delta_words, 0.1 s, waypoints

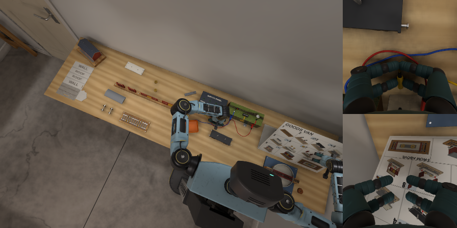R 926 1116 9, 44 88 18, -84 34 41, 21, tips 19 -19 109, 19 19 109, -19 19 109, -19 -18 109. L 327 1294 281, -2 100 -4, -92 0 38, 0, tips 19 4 110, 19 -7 111, -19 -11 108, -19 12 108. Base. Camera 1294, 1 97 25, 100 -1 0

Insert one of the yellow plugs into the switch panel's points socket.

R right 0t500500500i500500500m500500500r500500500 L right 4 up 21 away 11 tipaway 0t500495496i500507496m500503498r500497499 B500500500
